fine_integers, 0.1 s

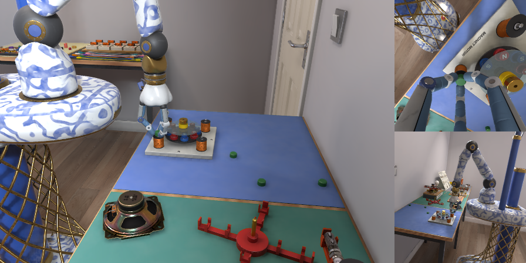R 339 54 66, 0 0 -100, 98 22 0, 15, tips 0 -14 146, 14 8 146, -15 9 146. Base. Camera 547 -768 471, -10 90 -44, 99 11 1
33850,5397,6642,19594,24535,-74,1536,0,-1382,14621,1392,805,14580,-1470,879,14642,0,0,0

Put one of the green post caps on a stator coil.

33877,5393,6415,19595,24532,-56,36,0,-187,14016,-130,-26,13681,167,-83,13709,10,-3,-2
